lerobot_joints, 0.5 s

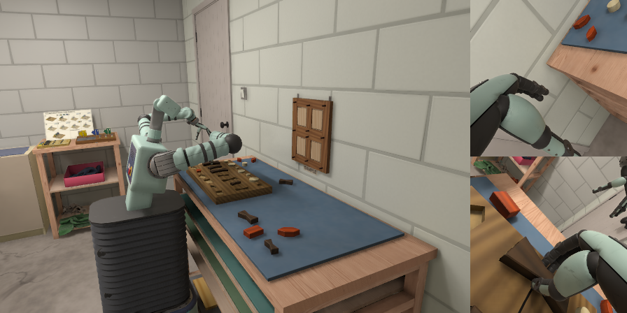R joints 113 35 -81 101 113 -48 13, 435 138 61, 0 8 -100, 2 100 8, 15, tips 14 25 104, 18 53 105, 4 53 105. L joints 96 116 -74 103 131 -68 13, 498 460 145, 0 -1 -100, -97 25 0, 81, tips 13 10 103, 18 -89 104, 3 -90 105. Torso joints 140. Base. Camera -110 -1502 568, 38 89 -27, 92 -40 -3
{"right_j1.pos": 113.4, "right_j2.pos": 34.9, "right_j3.pos": -81.0, "right_j4.pos": 100.8, "right_j5.pos": 112.7, "right_j6.pos": -48.3, "right_j7.pos": 13.1, "right_grip.pos": 19, "right_thumb_x.pos": 13.6, "right_thumb_y.pos": 25.3, "right_thumb_z.pos": 104.0, "right_index_x.pos": 17.6, "right_index_y.pos": 52.9, "right_index_z.pos": 105.1, "right_middle_x.pos": 3.6, "right_middle_y.pos": 53.3, "right_middle_z.pos": 104.7, "left_j1.pos": 95.9, "left_j2.pos": 116.0, "left_j3.pos": -73.6, "left_j4.pos": 102.6, "left_j5.pos": 131.4, "left_j6.pos": -67.6, "left_j7.pos": 13.3, "left_grip.pos": 100, "left_thumb_x.pos": 12.7, "left_thumb_y.pos": 10.4, "left_thumb_z.pos": 103.3, "left_index_x.pos": 17.8, "left_index_y.pos": -89.1, "left_index_z.pos": 104.3, "left_middle_x.pos": 3.4, "left_middle_y.pos": -89.5, "left_middle_z.pos": 105.2, "t1.pos": 139.6, "forward.pos": 0.0, "left.pos": 0.0, "turn_left.pos": 0.0}

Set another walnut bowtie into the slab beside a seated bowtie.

{"right_j1.pos": 114.2, "right_j2.pos": 35.9, "right_j3.pos": -79.8, "right_j4.pos": 101.2, "right_j5.pos": 115.0, "right_j6.pos": -49.6, "right_j7.pos": 12.9, "right_grip.pos": 30, "right_thumb_x.pos": 13.9, "right_thumb_y.pos": 19.5, "right_thumb_z.pos": 104.4, "right_index_x.pos": 18.4, "right_index_y.pos": 58.8, "right_index_z.pos": 105.4, "right_middle_x.pos": 3.6, "right_middle_y.pos": 58.6, "right_middle_z.pos": 105.1, "left_j1.pos": 96.0, "left_j2.pos": 116.2, "left_j3.pos": -73.5, "left_j4.pos": 102.8, "left_j5.pos": 131.5, "left_j6.pos": -67.7, "left_j7.pos": 13.4, "left_grip.pos": 100, "left_thumb_x.pos": 12.7, "left_thumb_y.pos": 10.4, "left_thumb_z.pos": 103.3, "left_index_x.pos": 17.8, "left_index_y.pos": -89.1, "left_index_z.pos": 104.3, "left_middle_x.pos": 3.4, "left_middle_y.pos": -89.5, "left_middle_z.pos": 105.2, "t1.pos": 139.5, "forward.pos": 0.0, "left.pos": 0.0, "turn_left.pos": 0.0}
